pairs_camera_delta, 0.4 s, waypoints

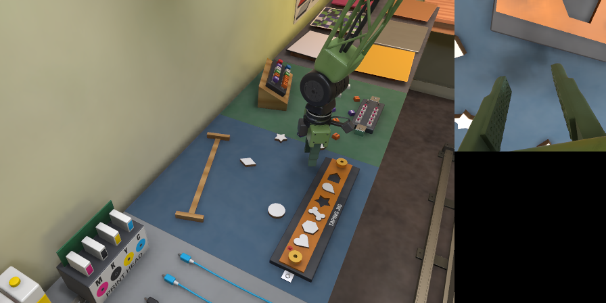R 232 18 1054, 0 74 67, 1 67 -74, 46. Base. Camera 753, -1 -74 -67

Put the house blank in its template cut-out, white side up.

position x=+0 y=+0 z=+0 | base forward=+0 left=-56 turn_left=+0.0
